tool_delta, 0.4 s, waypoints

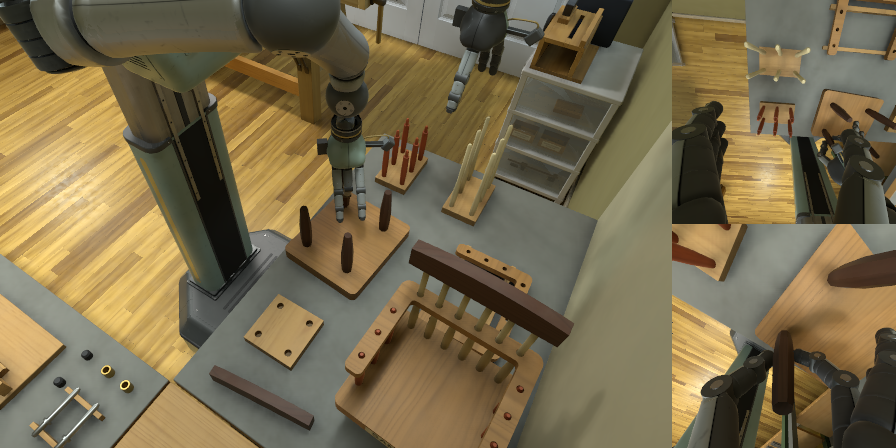R 19 724 672, 0 100 1, 11 1 -99, 17, tips 0 -19 144, 23 97 134, 0 16 145, -23 97 133. L 249 507 730, 0 100 0, -54 0 -84, 126, tips 0 76 145, 23 -74 147, 0 -74 147, -23 -74 147. Base. Camera 823, 0 79 61, 100 0 0

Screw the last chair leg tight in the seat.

R499501501500500585485t500531483i500490507m500457471r500489507 L500500500500500500500 B500500500
